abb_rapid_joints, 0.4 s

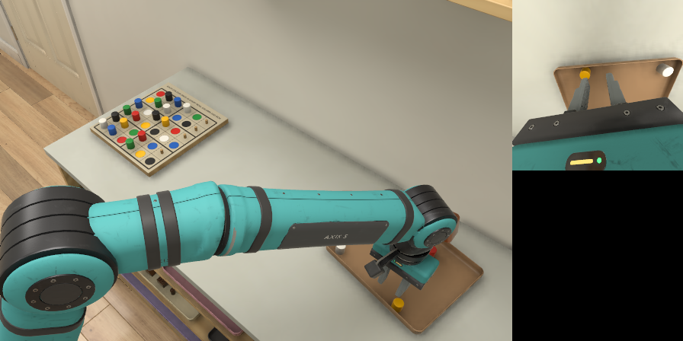R joints 9 18 93 0 69 -28, 812 -111 70, 0 1 -100, -33 94 1, 31. Camera 364 -394 886, 31 61 -73, 89 -45 0
MoveAbsJ [8.5,18.2,92.7,0.4,69.1,-28.1], vmax, fine, tool0;
g_MoveTo 30.7;

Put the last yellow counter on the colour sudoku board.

MoveAbsJ [10.1,20.2,92.1,-0.2,67.4,-28.2], vmax, fine, tool0;
